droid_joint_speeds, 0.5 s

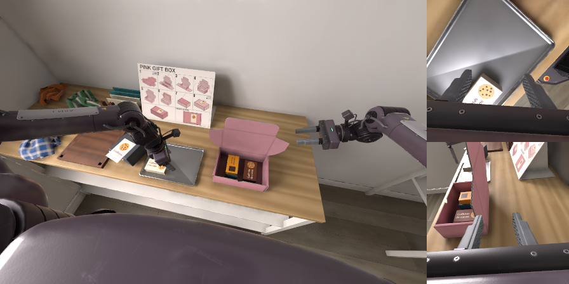R joints 76 45 -96 47 -64 70 8, 574 -251 1047, 0 91 -40, 100 0 0, 45. L joints 90 70 -115 116 -57 -9 76, 402 267 955, 10 -14 -99, -83 -55 0, 79. Torso joints 855. Base. Head 12 55. Camera 127 15 1555, 56 12 -82, 21 -98 0

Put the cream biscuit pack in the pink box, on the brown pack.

[0.00, 0.00, 0.00, 0.00, 0.00, 0.00, 0.00, 0.59, 0.04, 0.17, -0.04, -0.18, -0.05, 0.24, -1.01, 0.28, 0.000, 0.000, 0.000, 0.000, 0.00, 0.00]
